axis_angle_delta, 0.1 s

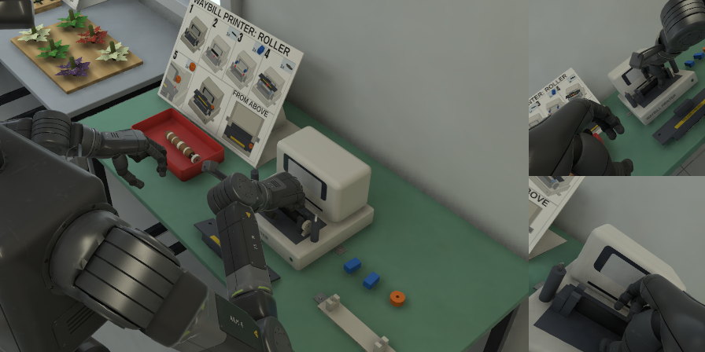R 537 -93 73, 33 2 -94, 92 -25 31, 27, tips 15 18 124, 15 76 126, 6 43 73, -10 41 62, -22 39 57. L 383 139 152, 25 -24 -94, -83 44 -34, 35, tips 15 -22 125, 23 -71 125, 6 -71 125, -10 -40 66, -22 -39 60. Base. Camera -303 -647 1052, 61 44 -66, 58 -81 -1

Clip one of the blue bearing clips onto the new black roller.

right position: 0.0 -0.1 1.1; gripper: 2.8; thumb: 0.1 0.0 0.0; index: 0.0 0.0 0.0; middle: 0.0 0.0 0.1; ring: 0.0 0.0 0.2; little: 0.1 -0.1 0.1
left position: 0.0 0.0 0.0; gripper: 3.4; thumb: 0.0 0.0 0.0; index: 0.0 -0.1 0.0; middle: 0.0 0.0 0.0; ring: 0.0 0.0 0.0; little: 0.0 0.0 0.0
